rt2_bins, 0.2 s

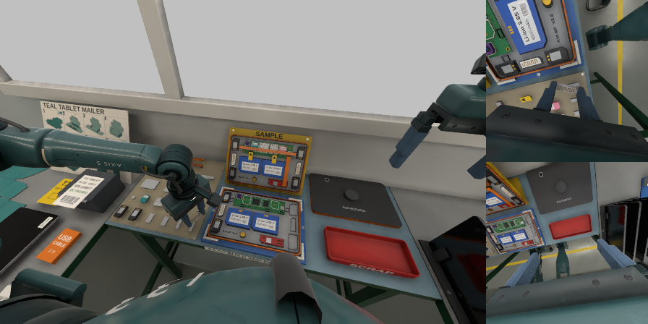R 387 -255 1058, 0 0 -100, 0 -100 0, 110. L 338 205 806, 0 0 -100, -88 47 0, 39. Base. Head 12 43. Camera 110 17 1266, 71 15 -69, 21 -98 0

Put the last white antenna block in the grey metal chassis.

0 128 128 128 128 128 128 0 133 103 129 128 128 70 173 128 128 128 128 128
